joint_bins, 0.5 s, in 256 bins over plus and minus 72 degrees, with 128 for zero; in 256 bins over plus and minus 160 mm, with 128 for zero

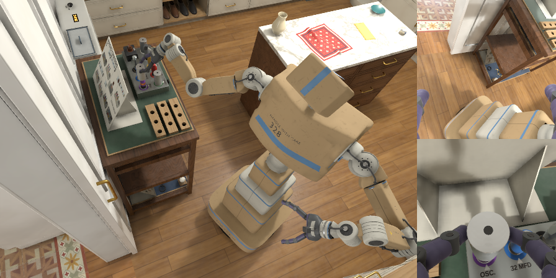R joints 45 41 77 77 22 -96 14, 268 -830 1095, 62 -39 -69, -53 -85 0, 38, tips 0 -26 145, 0 28 146. L joints 55 68 -28 128 -73 18 -150, 354 220 1148, 26 -69 -67, -61 -66 44, 126, tips 0 75 146, 0 -74 147. Torso joints 589. Base. Camera 843 177 2224, -41 -33 -85, -73 68 8

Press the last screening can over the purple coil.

127 121 139 126 125 139 120 46 128 128 128 128 128 128 128 128 128 128 128 128 128 255 128 128 128 128 128 128 128 128 128 128
